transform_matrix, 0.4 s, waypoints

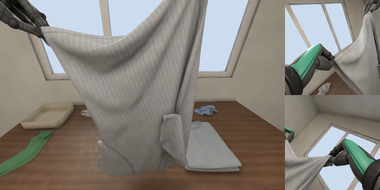R 459 -160 1559, 57 60 -57, 31 48 82, 0, tips 17 38 125, 21 52 126, 5 49 126, -12 47 121, -28 49 109. L 451 215 1415, 33 -57 -75, -71 37 -60, 0, tips 14 -43 124, 22 -50 126, 4 -49 126, -13 -47 122, -28 -49 110. Base. Head -3 25. Camera 113 -5 1416, 88 -5 -46, -5 -100 0
right matrix: -0.765 0.310 0.565 0.459 0.639 0.481 0.601 -0.160 -0.085 0.820 -0.566 1.559; gripper: 0.000; thumb: 0.017 0.038 0.125; index: 0.021 0.052 0.126; middle: 0.005 0.049 0.126; ring: -0.012 0.047 0.121; little: -0.028 0.049 0.109
left matrix: -0.620 -0.711 0.333 0.451 -0.731 0.369 -0.574 0.215 0.285 -0.599 -0.748 1.415; gripper: 0.000; thumb: 0.014 -0.043 0.124; index: 0.022 -0.050 0.126; middle: 0.004 -0.049 0.126; ring: -0.013 -0.047 0.122; little: -0.028 -0.049 0.110
base: 0.000 0.000 0.000
head: -0.052 0.436

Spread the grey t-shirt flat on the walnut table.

right matrix: -0.706 0.376 0.600 0.463 0.706 0.427 0.565 -0.178 -0.044 0.823 -0.567 1.542; thumb: 0.022 0.082 0.098; index: 0.018 0.024 0.112; middle: 0.005 0.036 0.118
left matrix: -0.493 -0.669 0.556 0.459 -0.861 0.282 -0.424 0.214 0.127 -0.687 -0.715 1.471; thumb: 0.021 -0.082 0.099; index: 0.018 -0.025 0.112; middle: 0.005 -0.036 0.119
base: 0.000 -0.001 0.000
head: -0.047 0.425
